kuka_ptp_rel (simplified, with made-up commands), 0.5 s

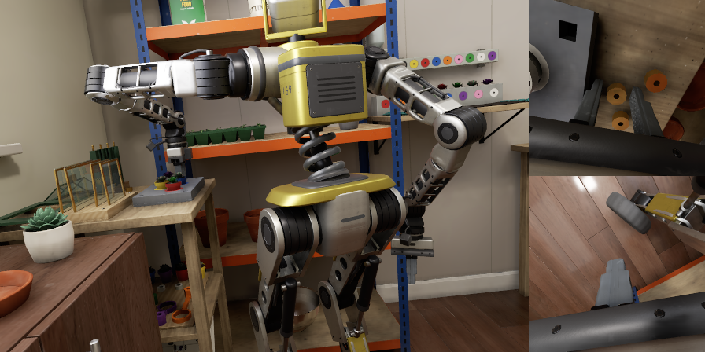R joints -57 10 4 99 -158 48 -150, -24 -271 528, -9 11 -99, 64 77 3, 0. L joints 99 57 -118 105 -91 69 -63, 426 279 842, 0 0 -100, 94 -33 0, 35. Torso joints 382. Base. Camera -790 424 1033, 93 -34 -17, -36 -93 -10

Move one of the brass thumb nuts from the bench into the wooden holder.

R: PTP_REL {A1 -0.04, A2 0.02, A3 0.00, A4 -0.02, A5 0.05, A6 -0.09, A7 -0.03}
R: GRIP(0.3)
L: PTP_REL {A1 2.53, A2 1.38, A3 1.37, A4 0.46, A5 1.92, A6 3.25, A7 -1.43}
L: GRIP(10.2)
